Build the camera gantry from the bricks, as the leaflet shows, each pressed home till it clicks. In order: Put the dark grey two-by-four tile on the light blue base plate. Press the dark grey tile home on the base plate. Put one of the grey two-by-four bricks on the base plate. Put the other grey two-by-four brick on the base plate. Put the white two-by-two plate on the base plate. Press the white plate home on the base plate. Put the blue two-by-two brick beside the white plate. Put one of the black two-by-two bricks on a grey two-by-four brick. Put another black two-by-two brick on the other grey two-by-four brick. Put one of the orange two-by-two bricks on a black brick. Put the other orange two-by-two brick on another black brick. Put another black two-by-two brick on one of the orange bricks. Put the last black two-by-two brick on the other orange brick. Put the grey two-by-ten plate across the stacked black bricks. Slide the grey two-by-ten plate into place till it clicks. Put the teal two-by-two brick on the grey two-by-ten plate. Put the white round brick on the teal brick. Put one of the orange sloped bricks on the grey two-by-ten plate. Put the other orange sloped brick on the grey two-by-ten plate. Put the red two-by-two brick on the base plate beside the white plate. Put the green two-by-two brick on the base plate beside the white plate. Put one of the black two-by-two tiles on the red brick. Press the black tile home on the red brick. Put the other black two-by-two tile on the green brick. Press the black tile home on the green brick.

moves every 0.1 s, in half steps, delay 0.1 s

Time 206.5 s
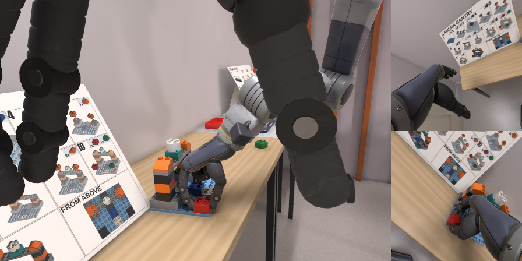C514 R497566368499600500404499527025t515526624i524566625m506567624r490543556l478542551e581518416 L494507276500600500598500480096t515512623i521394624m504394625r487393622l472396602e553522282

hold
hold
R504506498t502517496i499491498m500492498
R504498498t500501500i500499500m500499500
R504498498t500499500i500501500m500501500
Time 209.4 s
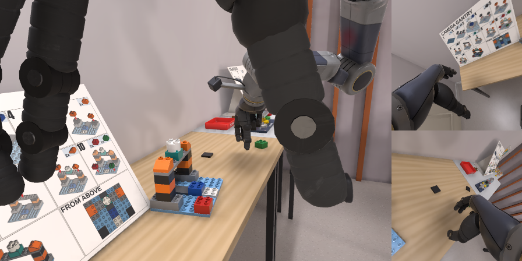C514 R529552426499600500500500600055t515512624i524582625m506582625r490540566l478539559e600510429 L494507276500600500598500480096t515512623i521394624m504394625r487393622l472396602e553522282

R533500553499534498500e511488515
R531500554500536500500e509490511
R531498554500536500500e509490509
R531498554500536500500e508488514
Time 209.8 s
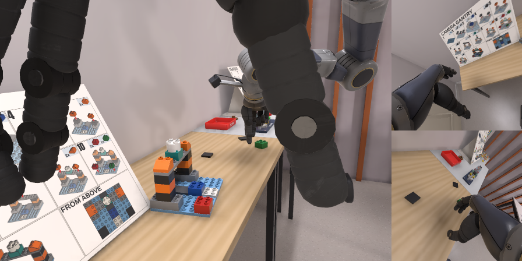C514 R535553438499600500527500596055t515512624i524582625m506582625r490540566l478539559e603508432 L494507276500600500598500480096t515512623i521394624m504394625r487393622l472396602e553522282

R531498554500534500500e509494505
R531500554500534500500e508500494
R532500551500536500500e505504491
R532500551502536499500
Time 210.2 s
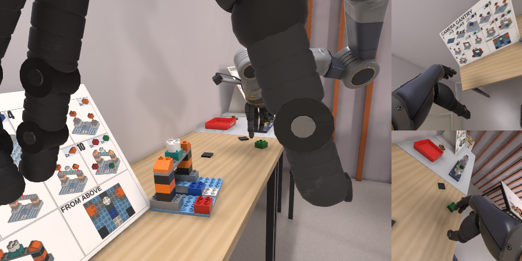C514 R542552450499600500552501585055t515512624i524582625m506582625r490540566l478539559e605507433 L494507276500600500598500480096t515512623i521394624m504394625r487393622l472396602e553522282

R530502552500534500500
R529508550500532500500
R526516543500528500500
R518522529502518499500
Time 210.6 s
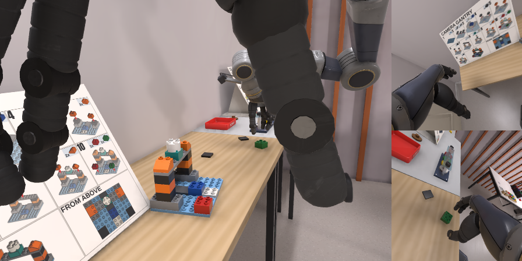C514 R548554462500600500572501569055t515512624i524582625m506582625r490540566l478539559e605508431 L494507276500600500598500480096t515512623i521394624m504394625r487393622l472396602e553522282

R508524514502510499500
R503516503
R502506499
R502502499
